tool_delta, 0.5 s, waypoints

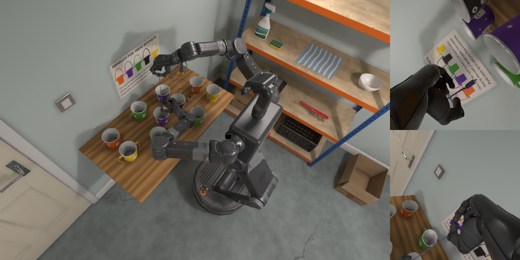R -138 845 839, -31 95 1, -95 -31 2, 0, tips 19 36 106, 19 54 108, 6 45 62, -10 43 56, -22 42 51. L -144 1115 857, -99 0 11, -11 0 -99, 11, tips 17 -28 106, 18 -65 107, 6 -43 74, -10 -40 65, -21 -39 59. Base. Camera 2143, 6 85 52, 100 -7 0

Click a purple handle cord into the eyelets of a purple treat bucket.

R500500500500500500501t502514493i503486490m500500500r500500500l500500500 L500501500500500500496t500495501i500503501m500500501r500500501l501500500 B500500500
